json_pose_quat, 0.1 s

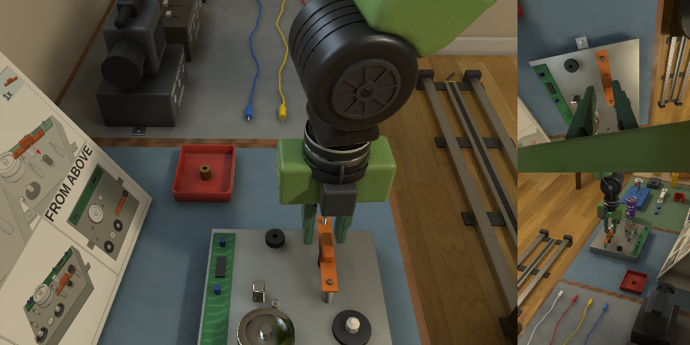R 790 139 94, 0 0 -100, -100 -6 0, 27. Base. Camera 851 473 540, 3 -70 -71, -100 -3 -1
{"arm": {"position": [0.790, 0.139, 0.094], "rotation": [0.002, -0.729, 0.685, 0.001], "gripper": 0.027}, "base": [0.000, 0.000, 0.000]}

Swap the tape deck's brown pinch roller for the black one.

{"arm": {"position": [0.811, 0.127, 0.092], "rotation": [0.002, -0.781, 0.625, 0.001], "gripper": 0.039}}
